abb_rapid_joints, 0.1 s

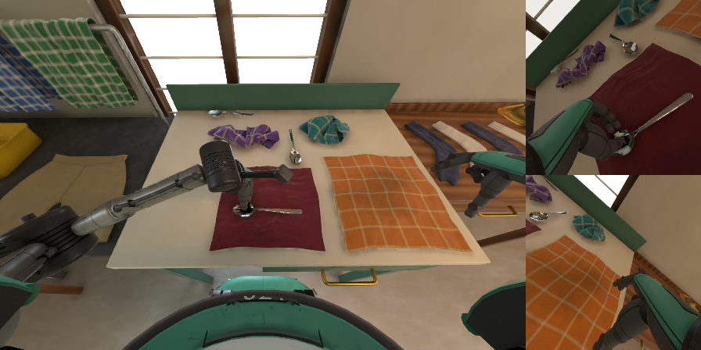R joints 20 142 -52 133 -33 4 152, 335 -440 956, 0 0 -100, 100 0 0, 96, tips 15 -12 123, 23 106 124, 6 106 125, -10 40 68, -22 39 62. L joints 44 35 -61 132 32 -105 70, 342 48 875, -26 0 -97, -97 4 26, 14, tips 15 -33 124, 23 -61 126, 7 -61 125, -10 -40 66, -22 -39 59. Torso joints 259. Base. Head 0 48. Camera 124 0 1302, 58 0 -81, 0 -100 0
T_ROB_R: MoveAbsJ [19.7,141.8,-52.0,133.2,-33.4,3.5,152.3], vmax, fine, tool0;
T_ROB_R: g_MoveTo 96.0;
T_ROB_R: Set_thumb [15.1,-12.3,123.0];
T_ROB_R: Set_index [23.2,105.6,124.3];
T_ROB_R: Set_middle [6.1,106.3,125.3];
T_ROB_R: Set_ring [-10.0,40.1,68.1];
T_ROB_R: Set_little [-21.6,38.8,61.7];
T_ROB_L: MoveAbsJ [44.2,35.1,-60.7,132.2,32.3,-104.6,70.0], vmax, fine, tool0;
T_ROB_L: g_MoveTo 13.7;
T_ROB_L: Set_thumb [14.9,-32.5,124.5];
T_ROB_L: Set_index [23.5,-61.2,125.8];
T_ROB_L: Set_middle [6.8,-61.2,125.3];
T_ROB_L: Set_ring [-9.9,-40.0,66.4];
T_ROB_L: Set_little [-21.6,-38.9,59.3];
Set_torso [259.2];
Set_base [0.0,0.0,0.0];
Set_head [0.1,48.1];

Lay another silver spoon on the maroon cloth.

T_ROB_R: MoveAbsJ [19.8,141.9,-52.0,133.2,-33.4,3.7,152.4], vmax, fine, tool0;
T_ROB_R: Set_thumb [14.9,-12.0,123.1];
T_ROB_R: Set_index [23.7,105.1,124.8];
T_ROB_R: Set_middle [6.1,105.3,125.3];
T_ROB_R: Set_ring [-10.4,39.9,65.7];
T_ROB_R: Set_little [-20.9,38.6,60.0];
T_ROB_L: MoveAbsJ [45.5,35.2,-61.1,132.6,33.3,-105.3,71.2], vmax, fine, tool0;
T_ROB_L: g_MoveTo 13.9;
T_ROB_L: Set_thumb [14.9,-32.4,124.5];
T_ROB_L: Set_index [23.9,-61.2,125.7];
T_ROB_L: Set_middle [6.8,-61.3,125.3];
T_ROB_L: Set_ring [-10.0,-39.9,66.3];
T_ROB_L: Set_little [-21.4,-38.7,59.3];
Set_base [0.2,-0.1,0.0];
